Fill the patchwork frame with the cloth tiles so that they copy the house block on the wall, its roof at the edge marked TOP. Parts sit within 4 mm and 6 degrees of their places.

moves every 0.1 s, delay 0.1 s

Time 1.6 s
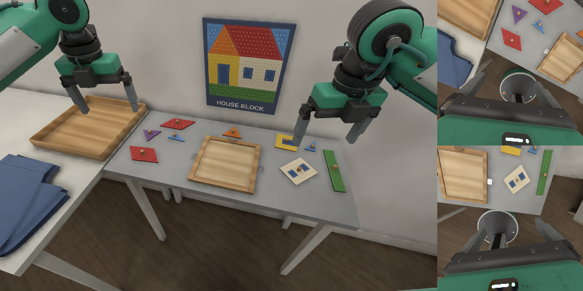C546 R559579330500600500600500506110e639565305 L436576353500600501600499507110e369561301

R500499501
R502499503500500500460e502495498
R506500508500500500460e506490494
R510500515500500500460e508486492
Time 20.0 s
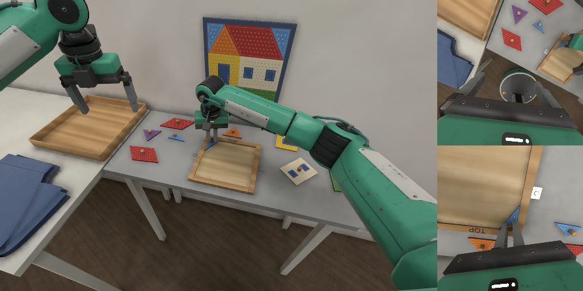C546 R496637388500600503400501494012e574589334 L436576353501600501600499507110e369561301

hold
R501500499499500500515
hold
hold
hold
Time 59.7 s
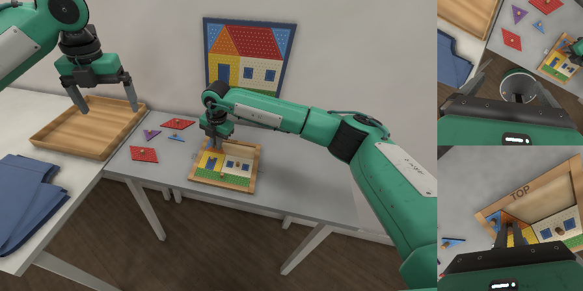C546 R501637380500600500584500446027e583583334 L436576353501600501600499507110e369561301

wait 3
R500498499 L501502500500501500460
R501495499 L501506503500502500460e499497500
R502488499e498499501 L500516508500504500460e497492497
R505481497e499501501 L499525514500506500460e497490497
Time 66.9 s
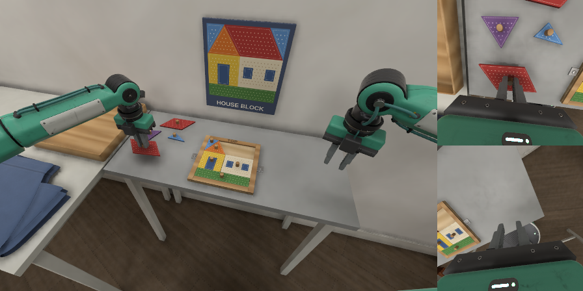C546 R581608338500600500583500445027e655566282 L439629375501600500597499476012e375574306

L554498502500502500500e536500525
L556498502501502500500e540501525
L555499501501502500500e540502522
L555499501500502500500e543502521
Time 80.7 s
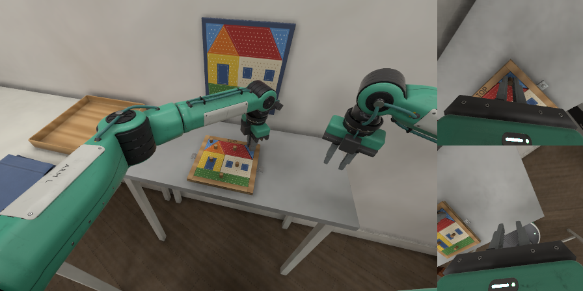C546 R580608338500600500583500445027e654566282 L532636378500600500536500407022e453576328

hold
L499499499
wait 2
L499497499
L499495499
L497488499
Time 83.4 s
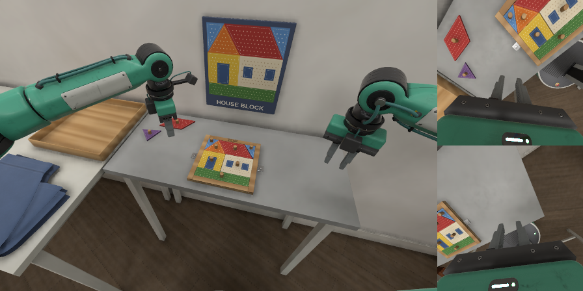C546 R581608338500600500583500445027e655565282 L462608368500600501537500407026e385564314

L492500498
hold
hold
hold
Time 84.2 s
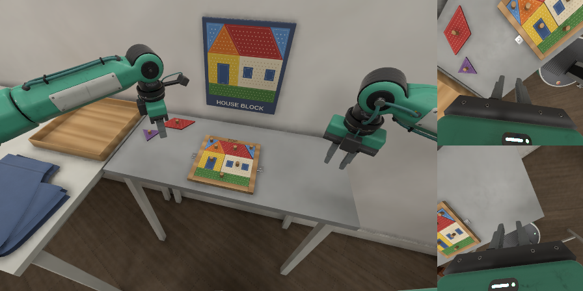C546 R581608338500600500583500445027e655565282 L459608368500600500536500407026e384564313

hold
hold
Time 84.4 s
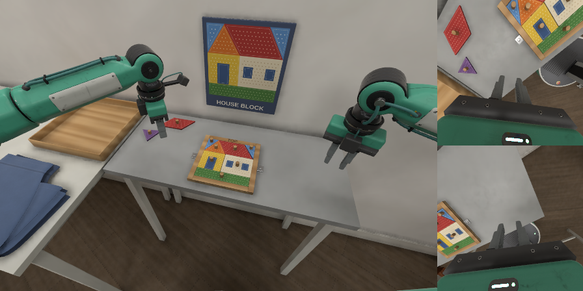C546 R581608338500600500583500445027e655565282 L459608368500600500536500407026e384564313

L499499499
done
